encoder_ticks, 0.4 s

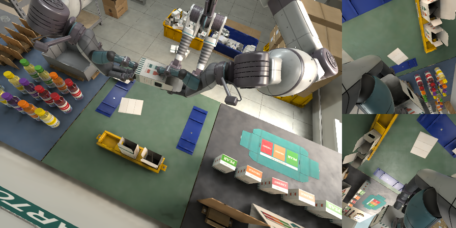R joints 101 44 -69 84 131 -76 119, 770 -55 312, -15 99 7, -12 5 -99, 18, tips 21 38 153, 30 78 154, 6 76 153. L joints 90 47 -55 101 111 -65 148, 753 38 315, 18 -98 4, 15 6 99, 38, tips 21 -28 153, 30 -86 154, 6 -88 154. Torso joints 451. Base. Camera 1068 157 711, -46 -9 -88, -41 91 12
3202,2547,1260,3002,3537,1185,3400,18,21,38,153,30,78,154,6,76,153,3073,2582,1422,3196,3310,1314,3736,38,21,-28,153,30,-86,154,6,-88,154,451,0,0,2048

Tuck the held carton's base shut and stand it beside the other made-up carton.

3211,2546,1246,3004,3511,1174,3407,18,22,39,153,30,77,154,6,77,155,3074,2581,1422,3196,3309,1315,3737,23,23,-36,152,30,-81,153,6,-85,154,451,0,0,2048
